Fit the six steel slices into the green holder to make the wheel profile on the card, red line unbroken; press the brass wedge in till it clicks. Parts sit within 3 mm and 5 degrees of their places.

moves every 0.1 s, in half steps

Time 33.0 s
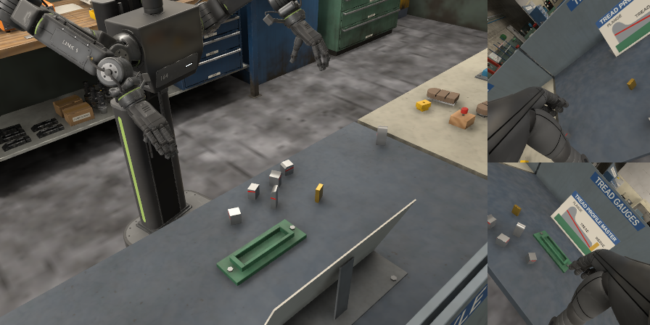C535 R439644476500600500578500438081t513490603i518589604m503590605r489590602l476588586e358566516 L539626549500600500422500562081t513510603i518411604m503410605r489410602l476412586e524579640

R500498502 L500498502
B502497500
B506490500
R498500500 L498500500 B512481500
B517471500
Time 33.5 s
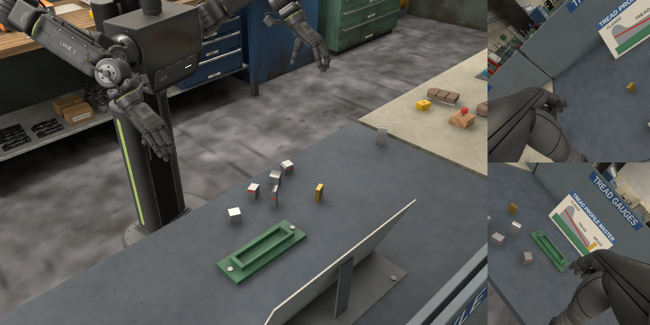C535 R438643470500600500578500438081t513490603i518589604m503590605r489590602l476588586e358566511 L538626543500600500422500562081t513510603i518411604m503410605r489410602l476412586e524579635

B523462500
B527455500
B530450499
B532446499
B534444500
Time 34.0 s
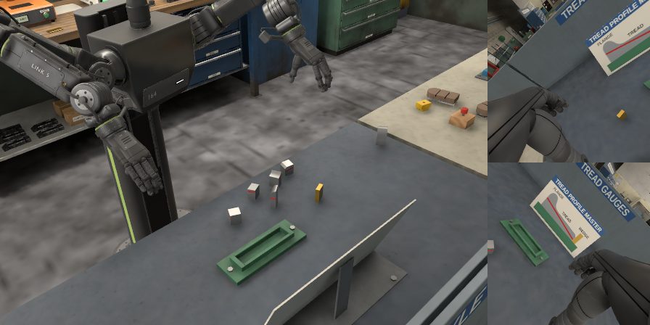C535 R434644438500600500578500438081t513490603i518589604m503590605r489590602l476588586e354566482 L534626511500600500422500562081t513510603i518411604m503410605r489410602l476412586e520579606

B534444500
B533446500
B530449500
B527454500
B524461500
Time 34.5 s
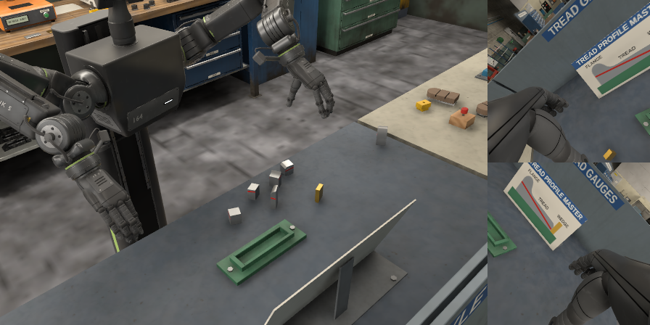C535 R429644406500600501578500438081t513490603i518589604m503590605r489590602l476588586e349566449 L529626478500600500422500562081t513510603i518411604m503410605r489410602l476412586e515579573

B519469500
B514477500
B508487500
hold
hold
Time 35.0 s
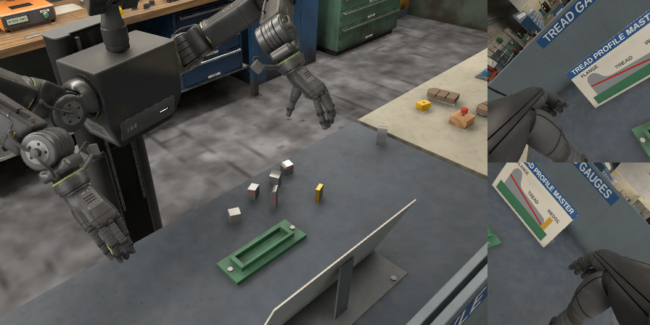C535 R428644396500600500578500438081t513490603i518589604m503590605r489590602l476588586e348566437 L528626469500600500422500562081t513510603i518411604m503410605r489410602l476412586e514579561

B500500500
Rm500497500
Ri498500500m500480498r500487501l500496502
Ri496500500m501457483r500463494l502476506
Ri496500500m502454463r502448471l505452493
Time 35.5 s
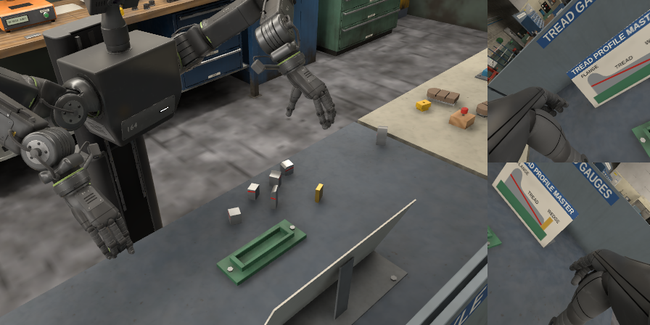C535 R428644396500600501578500438070t513490603i515589604m504554595r489561600l477571591e348566437 L528626469500600500422500562081t513510603i518411604m503410605r489410602l476412586e514579560

Rm501473464r502461456l506452469
Rm501491479r502485465l504473460
Rr501497485l501495473
Rm500499496r500500497l500500492
Rr500500498l500500498
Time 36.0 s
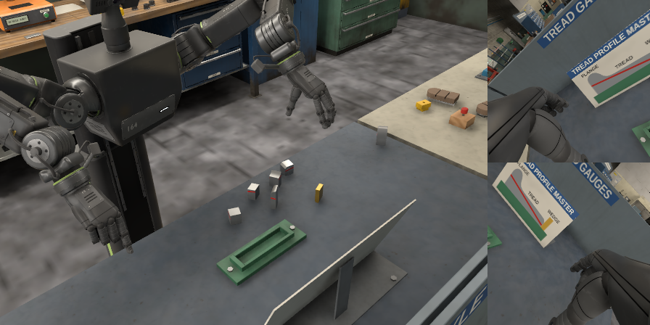C535 R428644396500600500578500438060t513489603i513588604m505537564r492534559l482532552e348566437 L528626469500600500422500562081t513510603i518411604m503410605r489410602l476412586e514579560

Rr500500496l500500498e481528483
Rr500500498l500500499e460564468
Rm500500499r500500498l500500499e445596455
Re448616449
Re456624449
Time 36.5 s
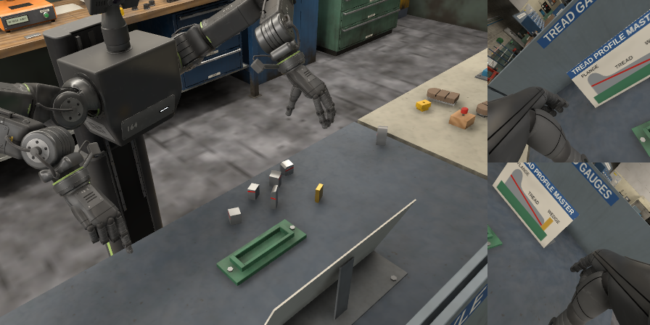C535 R428644396500600500578500438060t513489603i513588604m505537562r492534556l482532550e340579431 L528626469500600500422500562081t513510603i518411604m503410605r489410602l476412586e514579560

Re467626454
Re479626458
Re489616465
Re500596471
Re507578477
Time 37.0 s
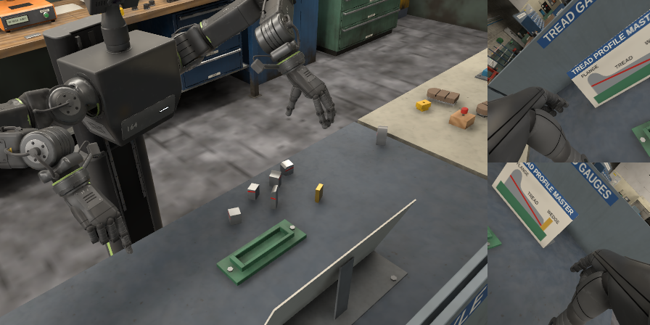C535 R428644396500600501578500438060t513489603i513588604m505537562r492534556l482532550e335603423 L528626469500600500422500562081t513510603i518411604m503410605r489410602l476412586e514579560

Re510560482
Re507544487
Re507532489
Re506526491
hold
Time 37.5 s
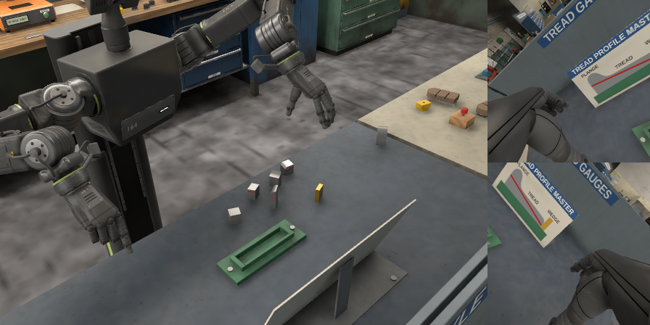C535 R428644396500600500578500438060t513489603i513588604m505537562r492534556l482532550e336612421 L528626469500600500422500562081t513510603i518411604m503410605r489410602l476412586e514579560

Re506516493
R502500509500498500500t500505501i499495501 L500502508
R506504520500492500500t500510501i499489501 L501506521500502500500
R516508536500482500500t500513501i500488500 L505514540500504500500
R528514558498472500500t500513500i500492499 L508524563500506500500
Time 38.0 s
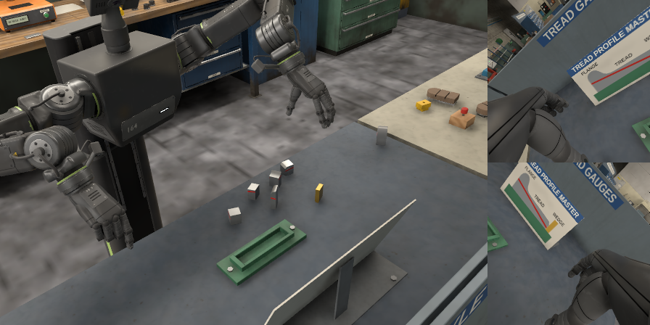C535 R430645399500600500582500443042t513501605i513575606m505537562r492534556l482532550e337614420 L529627473500600500423500563081t513510603i518411604m503410605r489410602l476412586e515580563

R540522579498462500500t500512500i500492499 L513536587500508500500e512526585
R552528598500452500500t500505500 L517546608500510500500
R562532608500444500500t501520498i502479498m500500498r500500498l500501498 L518552623500512500500
R569534614502440500500t500503500i500497500m500499500r499500500l500501500 L518556629500512500500
R573534613502438498500t501513498i501488498m500499500r500500499l501500500e581530457 L518558631500514500500
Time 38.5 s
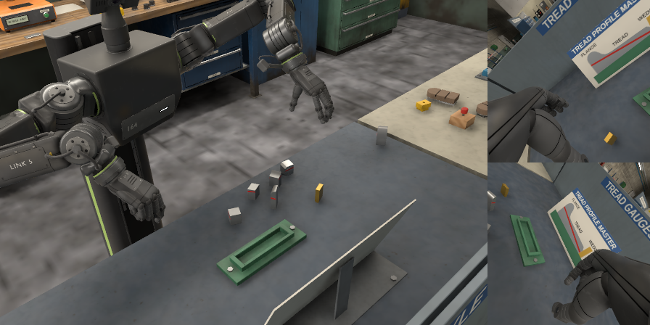C535 R442651420500600500597500476019t513517604i513561605m505536562r491534555l482533549e345619415 L533638496501600500428501569081t513510603i518411604m503410605r489410602l476412586e516589586

R576534609500436498500t499494501i499507501m500500501r500500501e593520459 L518558631500514500500
R579534606500436498500 L518558631502512500500
R581536606500436500500i499508501 L516558631502512502500
R584536603500438500500t500497500 L518558629502512500500
R588536600500438500500 L518558629500514500500
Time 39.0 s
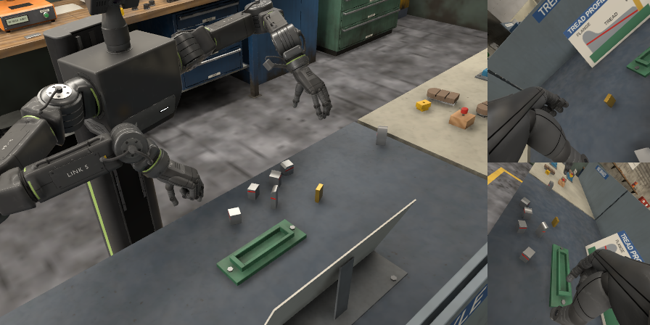C535 R459659442499600500597501522026t512513605i513566605m505537562r492534555l482533550e367626407 L537650523500600500434501576081t513510603i518411604m503410605r489410602l476412586e507610613

R591536596500438498500 L518556629500512500500
R594536593500436498500 L516556631502512500500
R597536589500436498500 L515554624502512500500
R600536586500438498500 L514550614502512500500
R600536584500438498500e643520538 L512540595502510500500
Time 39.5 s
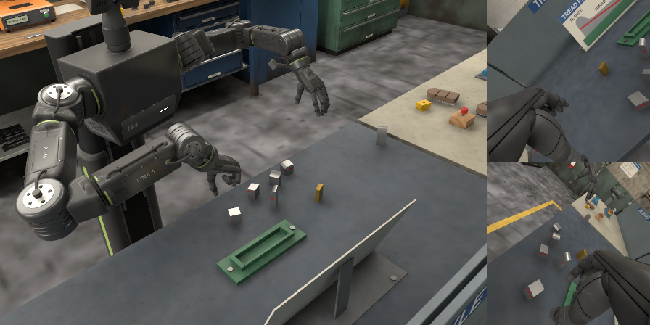C535 R480667461500600500577500563027t513512605i513566605m505537562r492534555l482533550e397634408 L541661549500600499442501581081t513510603i518411604m503410605r489410602l476412586e489629629

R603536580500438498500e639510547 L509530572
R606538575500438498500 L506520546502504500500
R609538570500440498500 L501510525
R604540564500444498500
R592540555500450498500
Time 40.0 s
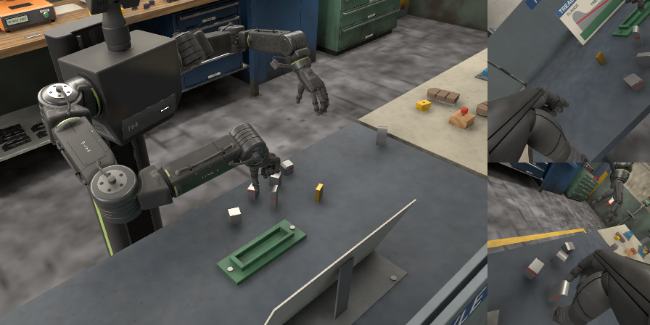C535 R503675476499600500543500590027t513512605i513566605m505537562r492534555l482533550e426637421 L542665557500600500444500583081t513510603i518411604m503410605r489410602l476412586e482634632

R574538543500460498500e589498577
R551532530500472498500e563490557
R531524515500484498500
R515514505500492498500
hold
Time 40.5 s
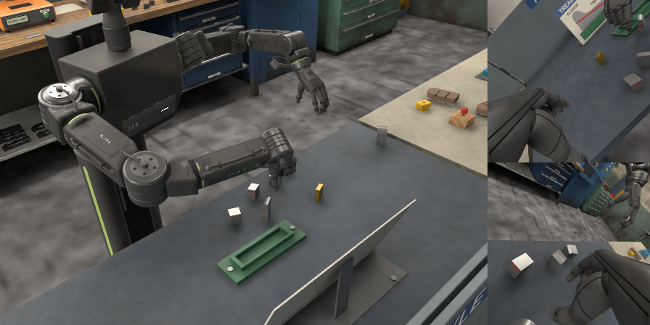C535 R512681481499600500527500596027t513512605i513566605m505537562r492534555l482533550e439637433 L542665557500600500444500583081t513510603i518411604m503410605r489410602l476412586e482634632

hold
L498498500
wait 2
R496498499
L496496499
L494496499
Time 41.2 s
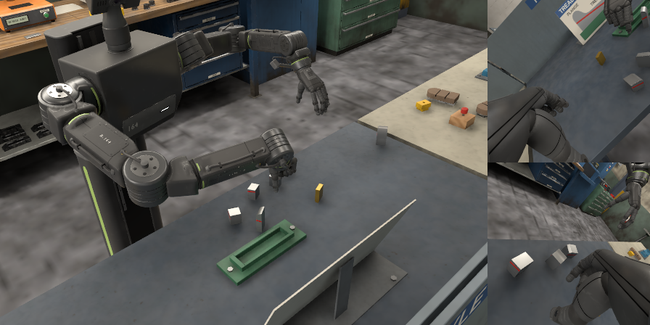C535 R512681481500600500527500596027t513512605i513566605m505537562r492534555l482533550e439637433 L542665557500600500444500583081t513510603i518411604m503410605r489410602l476412586e482634632

hold
hold
hold
R494498490
R488496481
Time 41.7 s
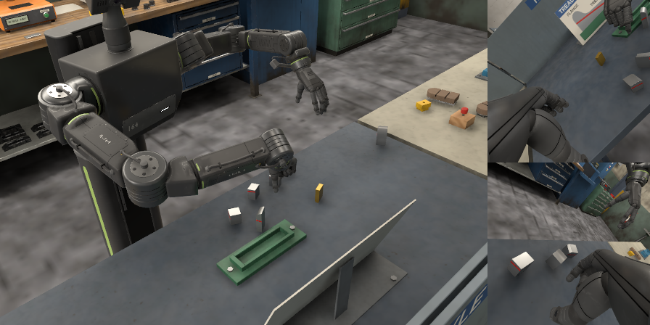C535 R512681481500600500527500596027t513512605i513566605m505537562r492534555l482533550e439637433 L542665557500600500444500583081t513510603i518411604m503410605r489410602l476412586e482634632

R478492462498502500500
R471488446
R462486430498504500500
R459486419500504500500e449486452
R458492421500504500500e449476452
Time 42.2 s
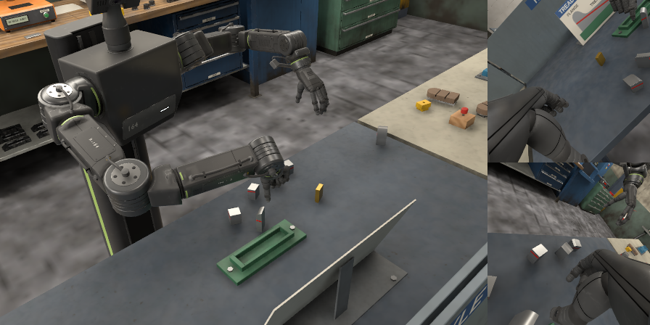C535 R506679468500600499529500596027t513512605i513566605m505537562r492534555l482533550e432637425 L542665556500600500444500583081t513510603i518411604m503410605r489410602l476412586e482634632

R463498428500504500500e456478459
R471508448e467494474
R481514467500502500500e479500485
R489512483e493506496
Re498502500
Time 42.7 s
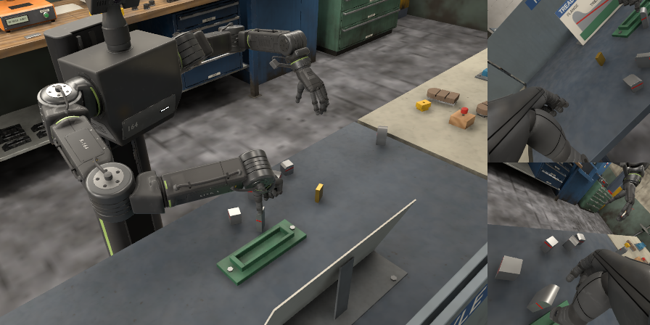C535 R501681459500600500530500595027t513512605i513566605m505537562r492534555l482533550e425635419 L542665556500600500444500583081t513510603i518411604m503410605r489410602l476412586e482634632

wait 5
R496498501
hold
hold
R496498499
hold
hold
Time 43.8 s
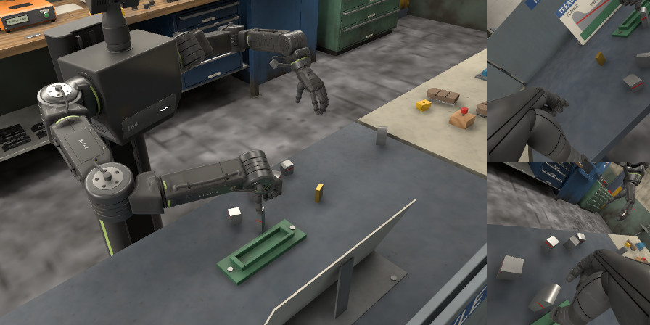C535 R501681459500600500531500595027t513512605i513566605m505537562r492534555l482533550e424635419 L542665556500600500444500583081t513510603i518411604m503410605r489410602l476412586e482633632

R493506503
R489516504502500500500
R488530506
R488540506
R493542505500498500500
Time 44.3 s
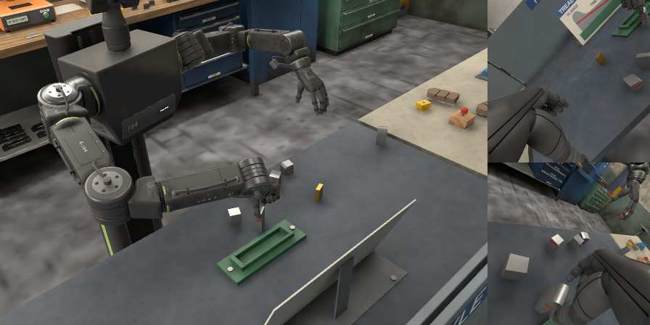C535 R499686460500600500531500595027t513512605i513566605m505537562r492534555l482533550e423637419 L542665556500600500444500583081t513510603i518411604m503410605r489410602l476412586e482633632

R496538501t500504500i500497500
R498528500t500506500i500495500
R498518500t500506500i500495500
Rt500505500i500494500
Rt500505500i500494500
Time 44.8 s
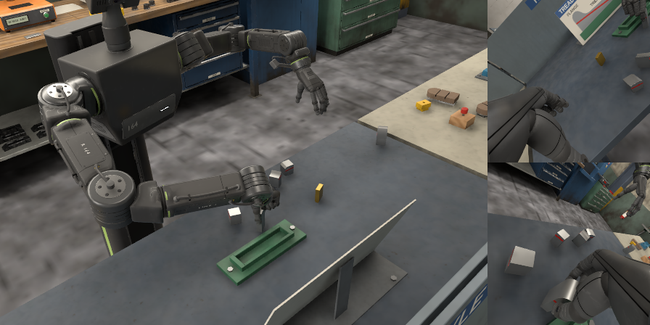C535 R499691460500600500530500595018t513518605i513560606m505537562r492534555l482533550e423640420 L542665556500600500444500583081t513510603i518411604m503410605r489410602l476412586e482633632

Rt500500499i500494500
L498498500
Rt501508498i501494498
Rt501516497i501489497m500500498r500500498l500500498
Rt502521495i502485495m500500497
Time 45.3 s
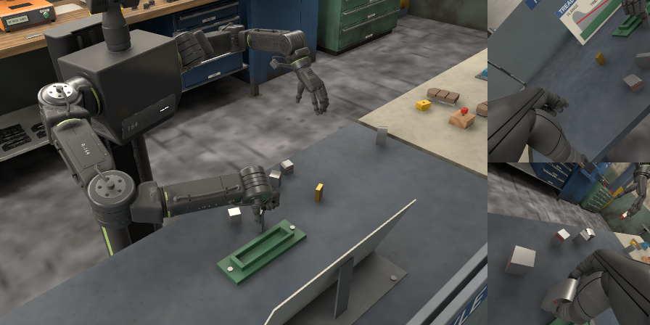C535 R499691460500600500530500595015t513519604i513557605m505537561r492534554l482533549e423640420 L542665556500600500444500583081t513510603i518411604m503410605r489410602l476412586e482633632

Rr500500497
R496494499t501513497i501490497m500500497l501500498
R496486499500502500500t501508499i501494499r500500498
R498470500500508500500m500500497r500500498l501500498
R500452498500520500500t500509498i501492498r500500498l500500498
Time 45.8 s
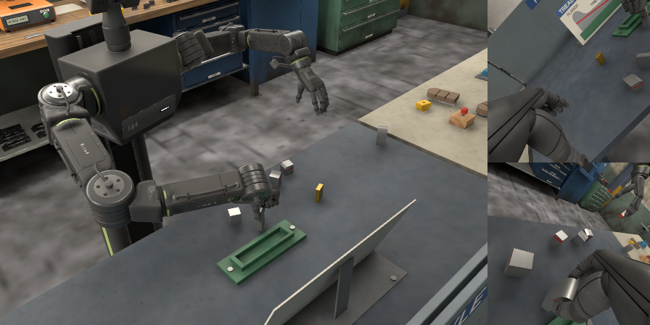C535 R499688460500600500532500595015t513520605i513558606m505537556r492533551l483533546e423639420 L542665556500600500444500583081t513510603i518411604m503410605r489410602l476412586e482633632

R506444493500536500500t500508498m500500498r500500498e484466480
R508446490500556500500t500509498i501491498m500501498r500501498l500501499
R511458486500570500500t501511498i502489498l500501499
R511472486500576498500t501512497i502488497m500501498
R512484484500578498500t501514497i501486496r500501499l500501499
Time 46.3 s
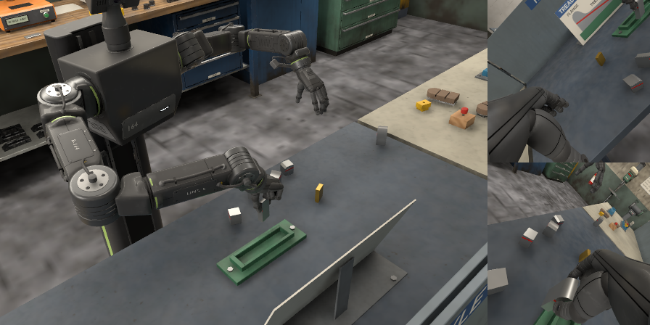C535 R502680457499600499569501572015t513520604i513558606m505538553r492534549l482534544e418633415 L542665556500600500444500583081t513510603i518411604m503410605r489410602l476412586e482633632

R512490484500580498500t501515496i501484495
R511492486502580498500t501517496i502483495r500501499l500501499
R513494487502580498500e499480496
R513496487500580498500r499501499e508488502
R514494485500580500500e511496505
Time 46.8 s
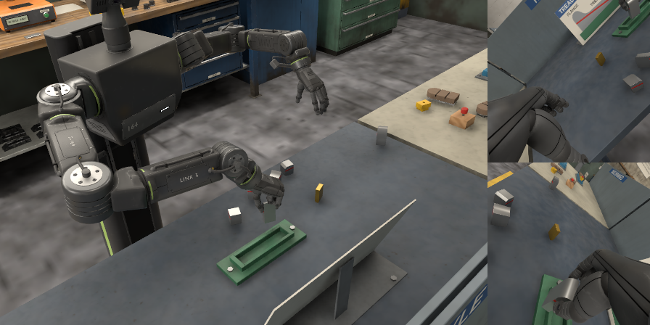C535 R505679454499600500597501523015t513520605i512557605m505538553r491536548l482535543e416629413 L542665556500600500444500583081t513510603i518411604m503410605r489410602l476412586e482633632

R514494485500580500500e520504511
R514494485500580498500e529508517
R512496484500582498500e533508520
R511496486500582498500e542494524
R511498486500582500500e553466528
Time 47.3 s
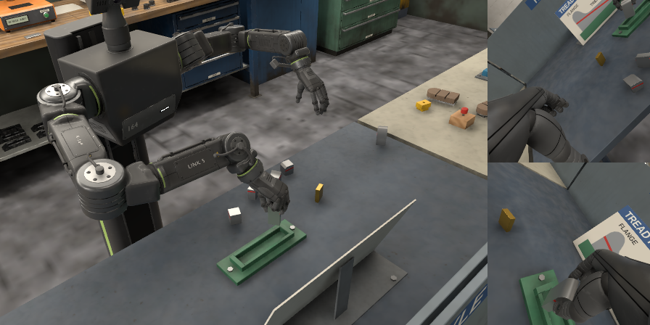C535 R508679451500600501594500465015t513520605i512557605m505538553r491536547l482535543e421630416 L542665556500600500444500583081t513510603i518411604m503410605r489410602l476412586e482633632

R514498485498580500500e562444534
R512500484498576500500e563436539
R509504486498570500500e555446539
R507508487500556500500e547458537
R504514491500540500500e536474531 Le503504497
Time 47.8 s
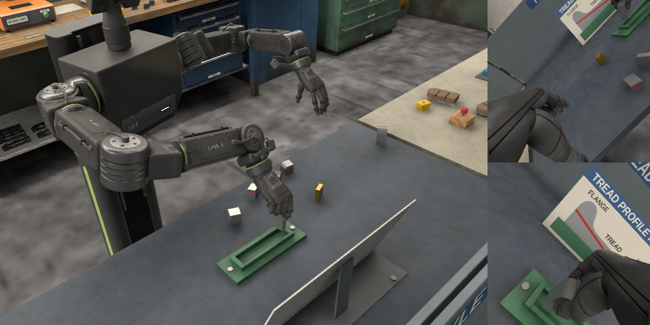C535 R511680448500600500566501425015t513520605i512557605m505538553r491536547l482535543e433619423 L542665556500600500444500583081t513510603i518411604m503410605r489410602l476412586e482633632

R501514494500526500500e524486522
hold
hold
hold
hold
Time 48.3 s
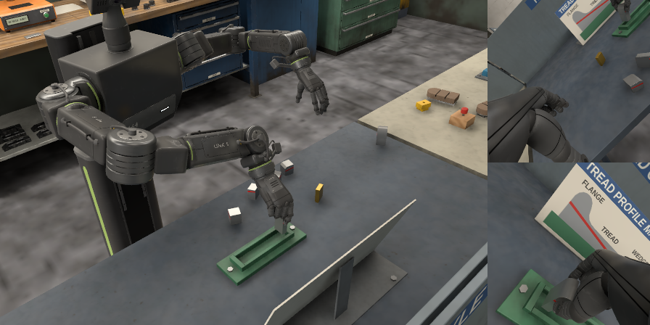C535 R511682448500600500559500419015t513520605i512557605m505538553r491536547l482535543e436617426 L542665556500600500444500583081t513510603i518411604m503410605r489410602l476412586e482634631

R497500503501496496500
R497504505501494494500e497494497
R499512506501494494500e500494500
R499516504e505494505
R500518502e508496508
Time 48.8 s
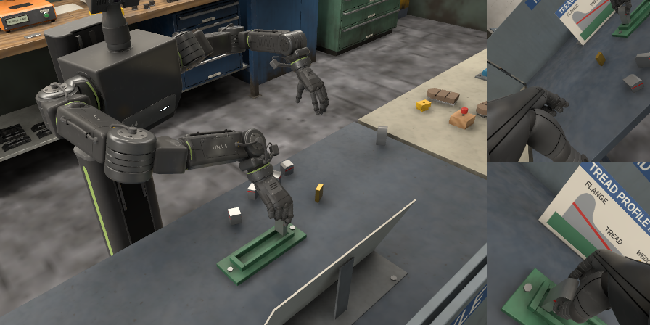C535 R511685449502600501562499421015t512520605i512557605m505538553r491536547l482535543e436617426 L542665556500600500444500583081t513510603i518411604m503410605r489410602l476412586e482634631

R502516502
R502512502
R501508504
R502506502
R500504502
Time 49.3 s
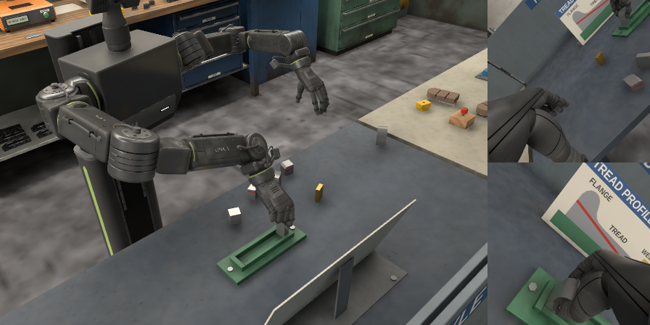C535 R512687449503600501562499421015t512520605i512557605m505538553r491536547l482535543e437617427 L542665556500600500444500583081t513510603i518411604m503410605r489410602l476412586e482634631

hold
hold
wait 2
Li499500500m500506500r500501500
Li498500500m500528495r500517501l501507503
Li496500500m501547477r501544489l503531505
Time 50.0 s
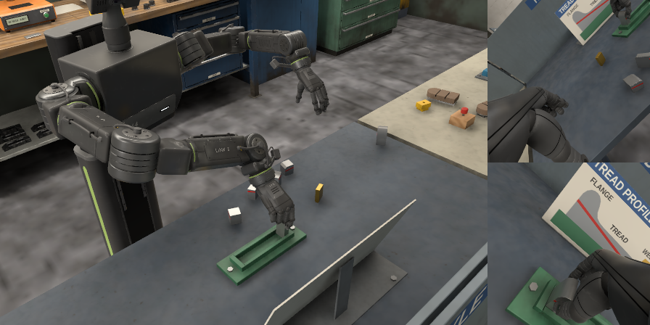C535 R512688449502600501562499421015t512520605i512557605m505538553r491536547l482535543e437618427 L542665556500600500444500583081t513510603i517411604m503422605r489415603l477414587e482634631

Li496500500m502542464r502552464l506551488
Lm502522468r502535457l505544464
Lr501511470l504520461
Lm500502494l500502478
Lm500500495l500499493
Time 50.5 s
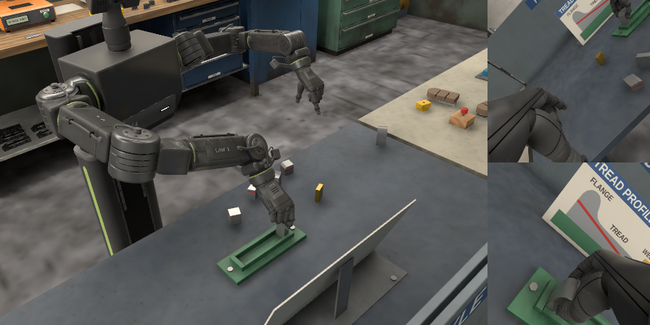C535 R512688449502600501562499421015t512520605i512557605m505538553r491536547l482535543e437618427 L542665556500600500444500583060t513511603i513412604m505464566r491467559l482467552e482634631

R498500500t501513497i502487497 L500498500t500498501i500503501r500500496l500500498
Rt500504499i501496499 L510500500498496498500t500492501i500508501
R498498500t500499500i500501500 L525504499498492498500t500488501i500512501
R498496500t500499500i500501500 L547508500500484498500t500489501i500510500
R498492500t500498500i500501500 L568512499500478500500
